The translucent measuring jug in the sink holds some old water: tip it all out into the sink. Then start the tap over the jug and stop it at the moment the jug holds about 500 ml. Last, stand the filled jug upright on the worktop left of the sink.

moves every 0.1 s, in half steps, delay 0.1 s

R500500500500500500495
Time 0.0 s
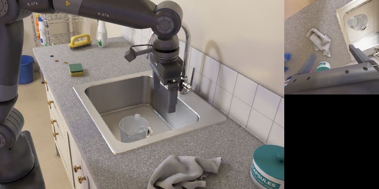C530 R517601423505600508470494595110e416540434

R502504502
R506512508500498502489
R512526516498494504500
R519540527498490506482
R525556537496486508500
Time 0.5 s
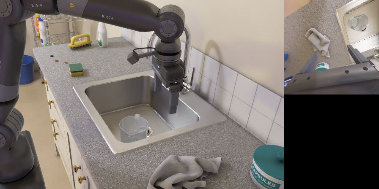C530 R519606426502600507466494594092e419541435

R531570547496482510493
R526578555494478510500
R516580559494478512494
R500576566492476512500
R484570566492476512494
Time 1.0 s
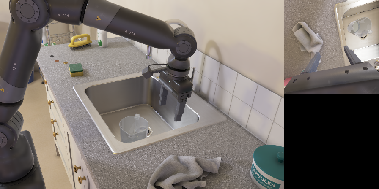C530 R524626440491600501450495586080e432546440

R464558569490476512500
R448548566490476512495
R432536566490476512500
R420528562492478510494
R410518563492478510500
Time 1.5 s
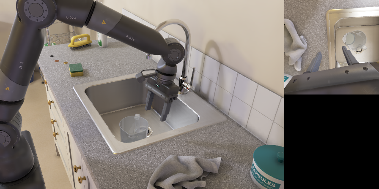C530 R512637455483598490435497575064e430546445

R408512561490478510494
R406508559490480510500
R406506559490480508492
R410506563490478508500
R416508569488476508500
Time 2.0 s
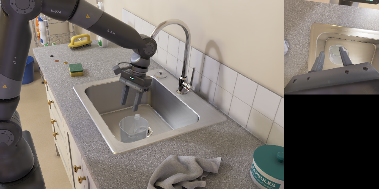C530 R488640471479595478422498562049e418542448

R430514574486476508500
R446520578486476508500
R467528581486476510500
R489534584486474508500e550528556
R515542583486474506500
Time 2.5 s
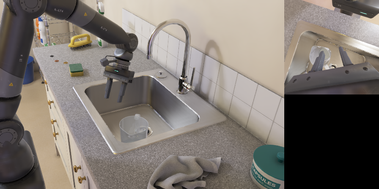C530 R474645490480590461410499544049e417543456

R538548577486476504500
R554552572486478504500
R566552566488480504500
R570550556490482504500
R571550544492484502500
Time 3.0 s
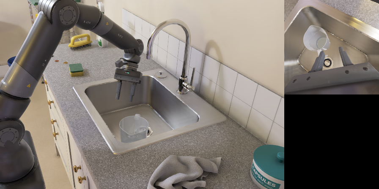C530 R487659511486583446403499523049e438560478

R563544528494488500500
R554534516496492500500
R540524505
R524516497
R512506494
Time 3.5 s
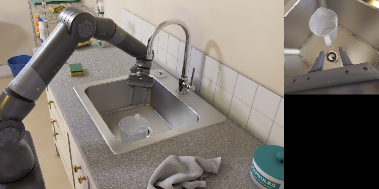C530 R499667515490581442401499517049e445570486

hold
R502500500
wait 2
R498504496
R498510490
R499524482
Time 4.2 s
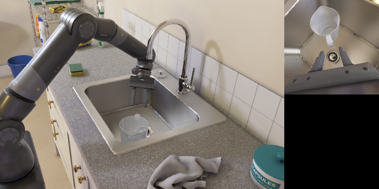C530 R500668514490581442401500517049e446570486

R497538472500498500496e510502490
R495548464
R493552458500500500492
R493550460
R495546464
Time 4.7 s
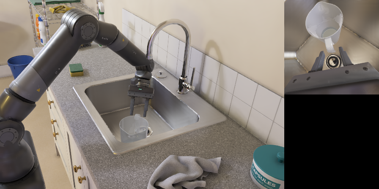C530 R499679506490581442401500517049e449571484

R495536472
R497528478
R496520484
R498514488
R498506494
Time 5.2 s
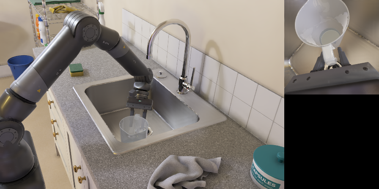C530 R498687499490581442401500517041e450572483

hold
R500500500500500500460
hold
hold
hold
hold
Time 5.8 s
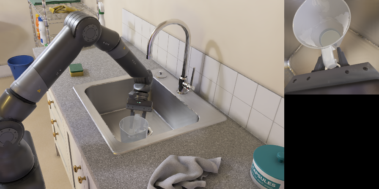C530 R498688499490581442401500517027e450572483

hold
hold
hold
R498494500
R498488502502498500500
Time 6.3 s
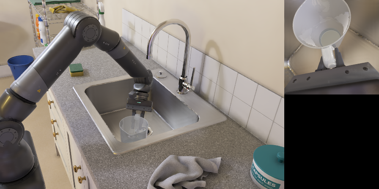C530 R498688499490581442401500517022e450572483

R494478508506496498500
R489472518510494498500
R483466527518490499500
R477466535524488499500
R473466537528486497500
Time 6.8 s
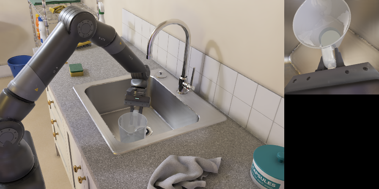C530 R495682503495587452401500511022e444564478

R471468539530484497500e467456457
R473468537530484499500
R475470533530484501500
R475472529530484501500
R475472525532484501500
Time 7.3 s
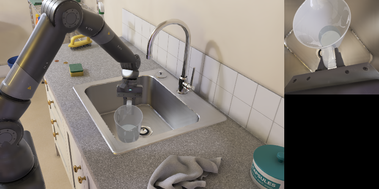C530 R489676512500597475400500498022e438555469

R475474521532486503500
R477474517532486505500
R480476513532484505500
R482476507532484507500
R484476504532484507500
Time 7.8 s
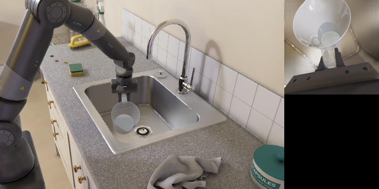C530 R482669517498600508402500482022e431547454

R486476500532484507500
R488478496532486509500
R490478490532486511500
R492478486532486511500
R494478484530486509500e516504442
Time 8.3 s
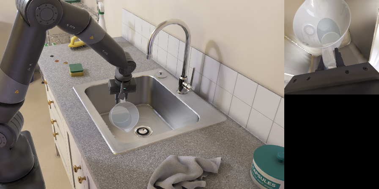C530 R479664517488593535405499469022e431546440

R497480482530488511500e520508443
R499480480528488513500
R499480478528488513500
R501478476528488511500
R503478472528488513500
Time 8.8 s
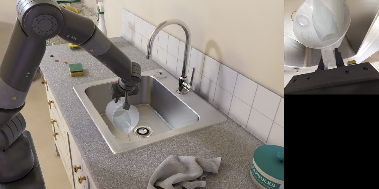C530 R478660513475580554409499459022e436548429

R505478472528488515500
R507478470528490515500
R507478468528490515500
R507476468528488515500
R509478468526488515500
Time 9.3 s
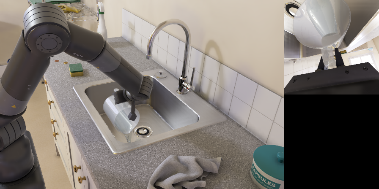C530 R479654505460561568413499450022e444554417

R509482472524490515500
R507484476520492513500
R504488484516494508500e523528467
R502492490510496506500e517520477
R502496494
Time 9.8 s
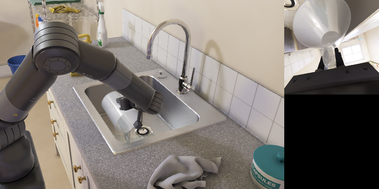C530 R481650498447541575418500442022e452563405

R500498498
R500500500502500500500
hold
hold
hold
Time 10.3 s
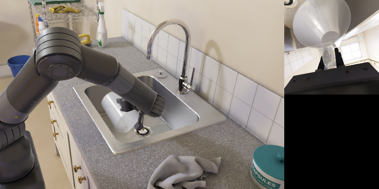C530 R481650498446539575419500442022e452563405

hold
R500500502498498498500
R500502506494496496500
R500506510488492490500
R500510516482488485500
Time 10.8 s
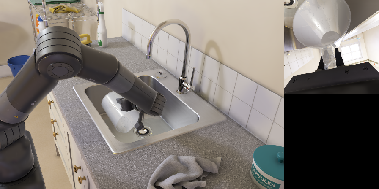C530 R481650498446541573419500441022e452563406

R499514520479486481500
R499516522477484481500
R499518520475484479500
R499518520475484477500
R497516520477484475500
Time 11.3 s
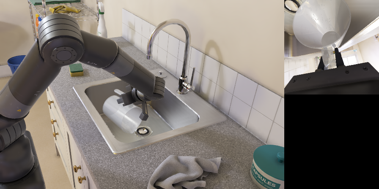C530 R481654504447565554429500430022e450557421

R499516520479482475500
R497516520479482475500
R497516518479484473500
R498514516479484473500
R500516514479484473500
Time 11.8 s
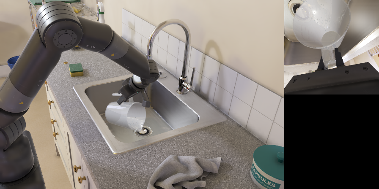C530 R481659509458585533440501420022e445553433

R502516514481482473500
R500516514483482471500
R502516512483484471500
R504516512483484469500
R508518512485482470500e483494531
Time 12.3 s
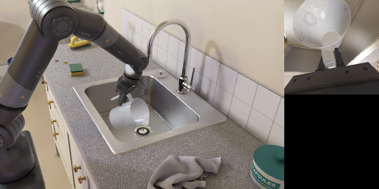C530 R481663512477597512453500412022e440550443

R508518512487482470500e483494529
R510520510487484470500e483496531
R510520512487484470500
R514522512487482468500
R516524512489482468500
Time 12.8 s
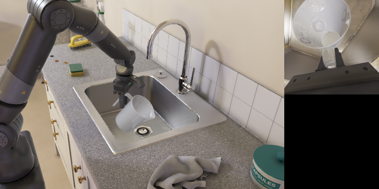C530 R483668515501600500465500406022e436549450

R518526513491484468500
R520528511491484468500
R524528513493482466500
R524530513493482466500
R526532513495484468500
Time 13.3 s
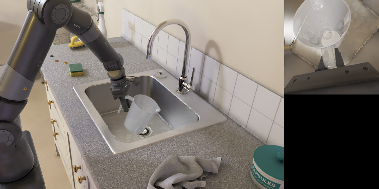C530 R489676519533594495482501402022e432550463

R528534511495484468500
R528534511497486470500
R522534509497488476500e503522546
R514528506499492482500e509520534
R508524502498494490500e509516524
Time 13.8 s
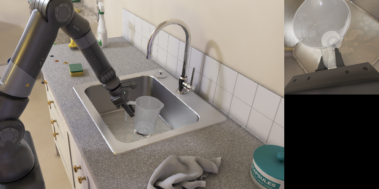C530 R495684522554584497494500400022e431554474

R504516500
R502510500500500498500
hold
hold
R500502498
